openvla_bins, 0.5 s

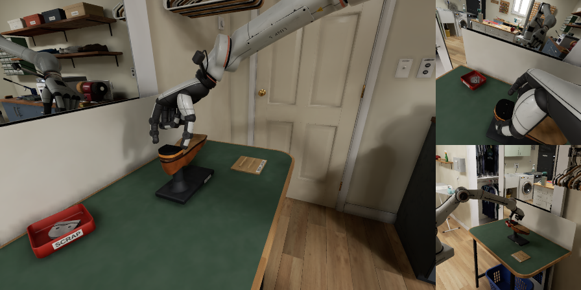R -143 -15 593, -14 99 6, -90 -16 40, 53, tips 21 15 177, 21 119 178, 9 62 98, -14 58 85, -30 56 77. Camera 1263, -3 -93 -38

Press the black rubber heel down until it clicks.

165 93 91 128 128 128 113 128 128 128 128 128 128 128 127 133 127 128 134 128 127 129
